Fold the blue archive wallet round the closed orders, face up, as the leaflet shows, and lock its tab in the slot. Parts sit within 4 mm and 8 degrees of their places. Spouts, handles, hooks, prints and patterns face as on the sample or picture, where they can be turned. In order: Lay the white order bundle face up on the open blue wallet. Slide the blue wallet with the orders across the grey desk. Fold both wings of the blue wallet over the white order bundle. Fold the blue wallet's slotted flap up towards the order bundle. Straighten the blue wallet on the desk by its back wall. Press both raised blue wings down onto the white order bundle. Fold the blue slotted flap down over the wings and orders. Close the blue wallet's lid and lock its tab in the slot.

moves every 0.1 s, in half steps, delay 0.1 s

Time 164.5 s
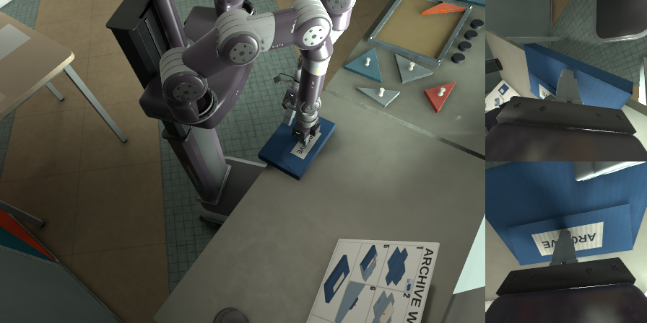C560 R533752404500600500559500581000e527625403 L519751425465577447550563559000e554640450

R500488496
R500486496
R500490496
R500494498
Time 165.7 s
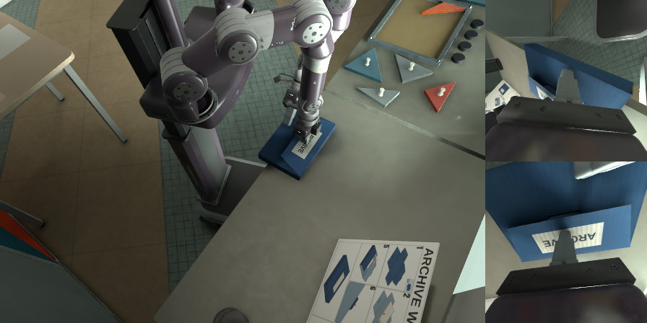C560 R534750403500600500559500581000e527623402 L519751425465577446550563559000e554640450

R498508500
R498508500
R498508500
R498510498
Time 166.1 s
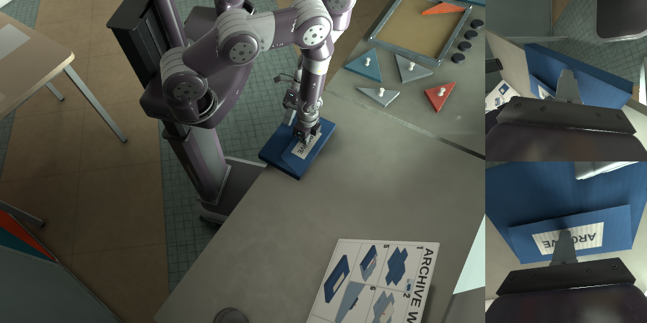C560 R534752403500600500559500581000e527625402 L519751425465577446550563559000e554640450

R500508498
R500508498
hold
hold
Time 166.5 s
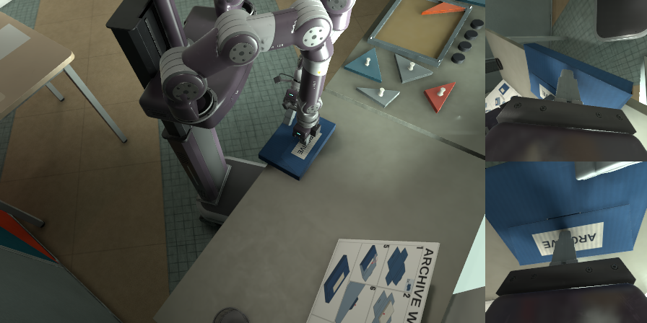C560 R534752403500600500559500581000e527625402 L519751424466577446550563559000e554640450

hold
R498486498 L494494499
R498466498 L482488502502498500500
R493456493 L457494507508496503500
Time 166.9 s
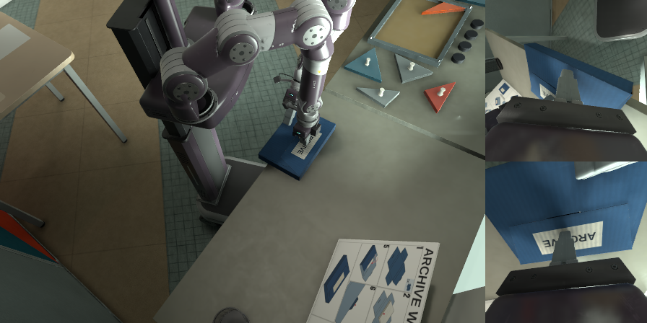C560 R534749403500600500559500581000e527622402 L518750425466577446549563560000e554639450

R485458488500500500522 L435504508512496503500
R484456482 L436512500512496501500
R485450474500500500540 L451518490508498501500
R486442462500500500540 L468528484
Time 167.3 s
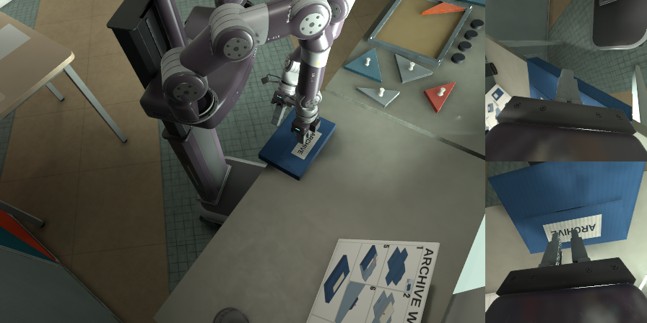C560 R531739399500600500559500581043e524613399 L506753425466581452547559566000e549642441

R489436456500500500540 L482534482
R495442461500500500532 L496524483
R500454470 L510508487
R503466478 L520500486
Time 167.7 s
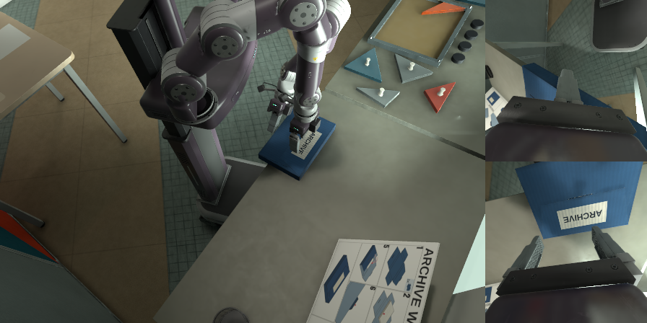C560 R530728391501600500559499581094e519601391 L505758421466581452547559566000e546647436

R504472484 L524498483
R502476484 L531500479
R502480486 L535500476500500500500
R499484490 L533500478
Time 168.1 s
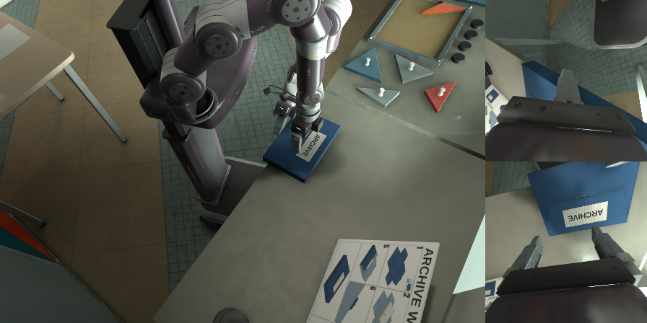C560 R531722387500600500559500581094e516596388 L512758416465580452547559566000e546645436

R501488492 L529498477
L522498482
R498498500 L515498492
L505486507
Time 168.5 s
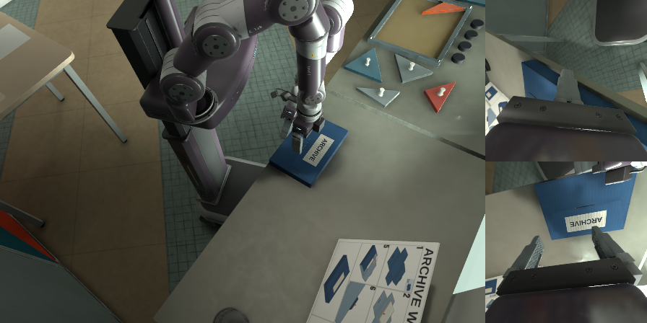C560 R531721386500600500559500581094e516595387 L517758413465581452547559566000e547643435

L495472524500500500512
L492458537
L495446544500500500540
L498432548500500500540
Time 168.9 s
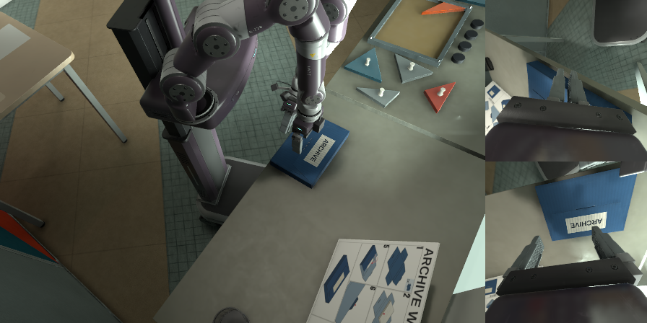C560 R531721386500600500559500581094e516595387 L516749420466581452546559566042e550636441

L502424551500500500540
L505426547500500500540
L504438539500500502513
L499462522
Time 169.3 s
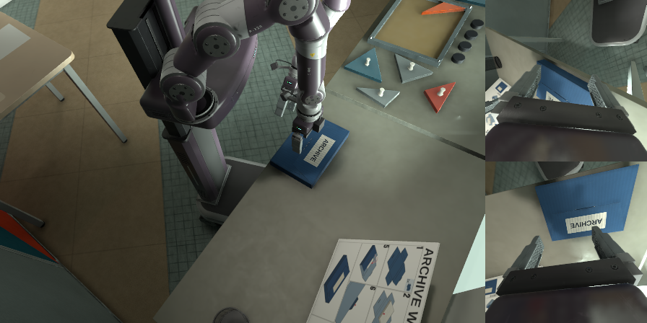C560 R531721387500600500559500581094e516595387 L518734430466581451546559566094e552621453

L497486508500502500500
hold
hold
hold
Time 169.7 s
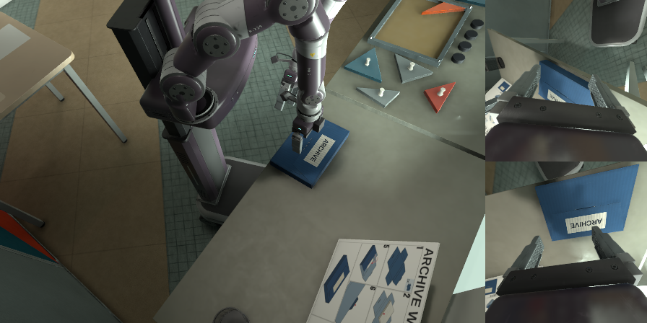C560 R531721386500600500559500581094e516595387 L518733431466581452547559566094e552619454

hold
hold
hold
hold
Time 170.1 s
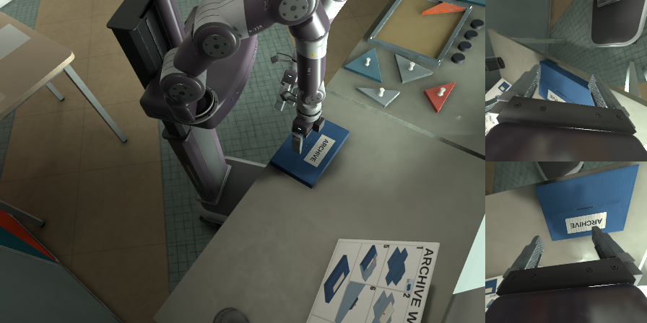C560 R531721387500600500559500581094e516595387 L518733431466581452547559566094e552619454

hold
hold
hold
hold
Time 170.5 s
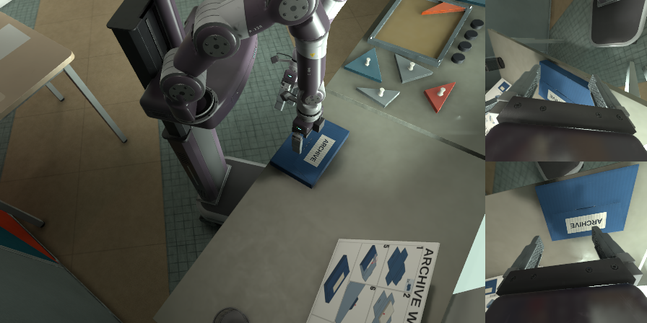C560 R531721386500600500559500581094e516595387 L518733431466581452547559566094e552619454

done
